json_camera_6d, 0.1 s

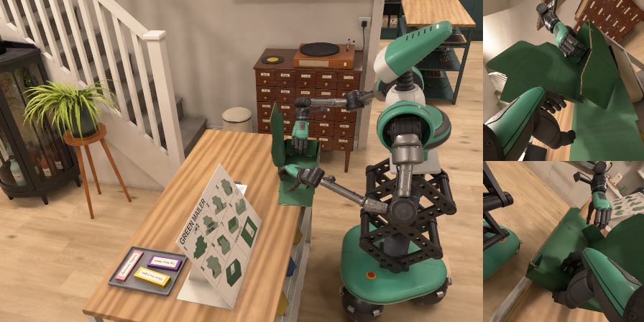R 303 -60 1953, 8 79 61, -19 61 -77, 42, tips 15 17 124, 21 74 125, 3 76 125, -13 73 121, -28 72 109. L 201 93 1730, -39 58 71, 16 80 -57, 50, tips 15 -14 124, 21 -79 125, 4 -80 125, -12 -80 122, -27 -82 109. Base. Camera 1884, -6 -83 -55
{"right": {"position": [0.303, -0.060, 1.953], "rotation": [0.978, 0.054, -0.201, -0.191, 0.609, -0.770], "gripper": 0.042, "thumb": [0.015, 0.017, 0.124], "index": [0.021, 0.074, 0.125], "middle": [0.003, 0.076, 0.125], "ring": [-0.013, 0.073, 0.121], "little": [-0.028, 0.072, 0.109]}, "left": {"position": [0.201, 0.093, 1.730], "rotation": [0.908, 0.104, 0.406, 0.163, 0.805, -0.570], "gripper": 0.050, "thumb": [0.015, -0.014, 0.124], "index": [0.021, -0.079, 0.125], "middle": [0.004, -0.080, 0.125], "ring": [-0.012, -0.080, 0.122], "little": [-0.027, -0.082, 0.109]}, "base": [0.000, 0.000, 0.000]}

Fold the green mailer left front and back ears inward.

{"right": {"position": [0.303, -0.057, 1.957], "rotation": [0.978, 0.051, -0.204, -0.192, 0.613, -0.766], "gripper": 0.028, "thumb": [0.014, 0.026, 0.124], "index": [0.020, 0.073, 0.125], "middle": [0.004, 0.073, 0.125], "ring": [-0.013, 0.073, 0.121], "little": [-0.028, 0.073, 0.109]}, "left": {"position": [0.215, 0.076, 1.740], "rotation": [0.881, 0.177, 0.439, 0.187, 0.722, -0.666], "gripper": 0.051, "thumb": [0.015, -0.015, 0.124], "index": [0.021, -0.079, 0.125], "middle": [0.004, -0.080, 0.125], "ring": [-0.012, -0.081, 0.122], "little": [-0.027, -0.082, 0.110]}, "base": [0.000, 0.000, 0.000]}
